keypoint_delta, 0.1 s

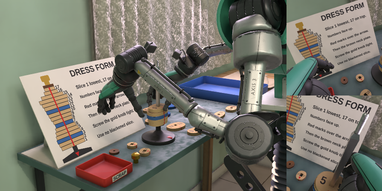R 41 372 1191, -23 92 -31, -80 0 60, 31, tips 16 14 125, 15 76 125, 6 45 63, -10 43 56, -22 42 51. L -60 323 996, 24 92 30, 79 0 -62, 96, tips 15 12 123, 21 -106 124, 4 -106 125, -13 -107 122, -28 -104 102. Camera 496, -1 27 96, 100 2 0

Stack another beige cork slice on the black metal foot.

R500503500487499509512499491t500509499i501491499m500500500r500499500l500500500 L500500500
